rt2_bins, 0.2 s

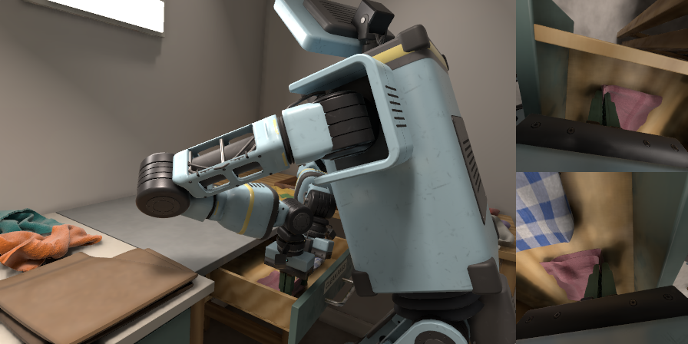R 191 39 746, 1 30 -95, -100 -1 -2, 3. L 191 126 741, 3 -3 -100, 100 3 3, 3. Base. Camera -157 792 1192, 55 -81 -19, -82 -57 7

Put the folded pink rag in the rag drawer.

0 127 127 130 128 128 130 211 127 128 129 130 128 128 210 128 128 128
